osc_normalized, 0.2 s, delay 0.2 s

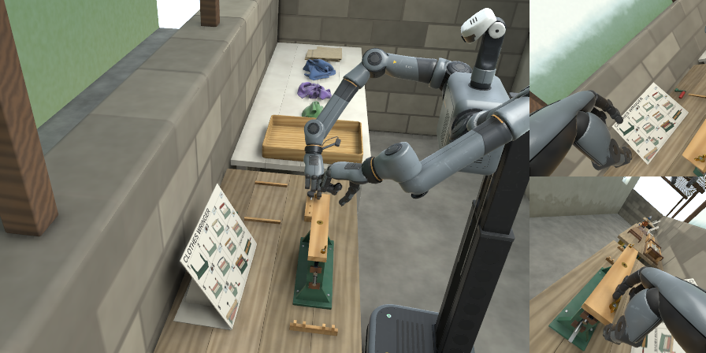R 523 81 241, -3 4 -100, -13 99 4, 27, tips 17 17 124, 26 77 125, 6 44 75, -13 40 67. L 443 492 511, 28 -7 -96, -93 24 -28, 26, tips 16 -18 124, 26 -75 125, 6 -44 75, -13 -40 67. Base. Camera 396 1559 1225, 18 -83 -53, -97 -22 2

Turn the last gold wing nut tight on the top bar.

[0.003, 0.011, 0.000, 0.000, 0.000, 0.061, 0.54, 0.001, 0.037, 0.000, -0.003, -0.032, -0.001, 0.000, 0.000, 0.000, 0.000, 0.000, 0.000, 0.000, 0.000, 0.000, 0.000, 0.000, 0.000, 0.47, 0.000, 0.000, 0.000, 0.000, 0.000, 0.000, 0.000, 0.000, 0.000, 0.000, 0.000, 0.000, 0.000, 0.000, 0.000]
